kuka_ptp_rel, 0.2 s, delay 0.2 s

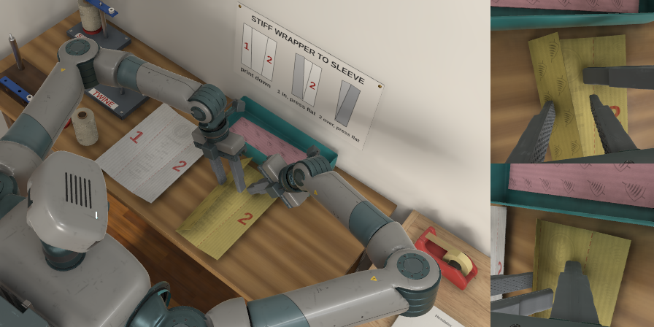R joints 96 44 -106 112 -76 44 -115, 568 -70 16, 4 58 -81, -6 -81 -58, 0. L joints 87 25 -84 110 90 -78 84, 534 -22 40, 0 -31 -95, -1 -95 31, 51. Torso joints 560. Base. Camera -210 -499 1340, 51 30 -81, 57 -82 5

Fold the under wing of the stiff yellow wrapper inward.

R: PTP_REL {A1 -0.11, A2 -0.10, A3 0.03, A4 -0.27, A5 0.17, A6 0.05, A7 -0.23}
R: GRIP(0.3)
L: PTP_REL {A1 -0.54, A2 0.04, A3 -0.91, A4 -0.45, A5 -0.64, A6 0.92, A7 -0.50}
L: GRIP(51.2)
